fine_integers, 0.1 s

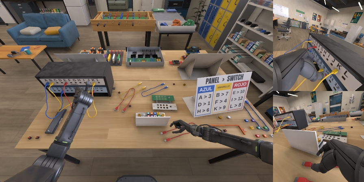R 416 -236 56, -11 74 -67, 99 15 0, 17, tips 12 18 105, 13 60 106, 6 36 62, -8 34 56, -18 32 50. L 620 328 225, 81 -14 -57, -17 -98 0, 12, tips 12 -22 104, 13 -57 105, 5 -37 62, -8 -34 55, -18 -33 50. Base. Head 0 48. Camera 132 -1 742, 67 0 -75, 0 -100 0
41558,-23593,5626,-15717,-18302,-7003,1718,1238,1816,10488,1303,5977,10563,571,3611,6184,-813,3369,5550,-1780,3247,4968,62008,32840,22479,27099,-2374,14086,1210,1225,-2204,10421,1255,-5681,10494,537,-3667,6191,-840,-3391,5535,-1762,-3321,4996,0,0,0,-5,8394

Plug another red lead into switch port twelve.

41635,-23454,5549,-15719,-18304,-7001,1716,1252,1812,10486,1302,5984,10561,570,3611,6193,-815,3372,5565,-1723,3259,4926,62008,33053,22435,27086,-2362,14090,1236,1221,-2203,10422,1201,-5703,10515,532,-3680,6214,-853,-3413,5463,-1739,-3323,5012,14,-11,-6,-10,8394
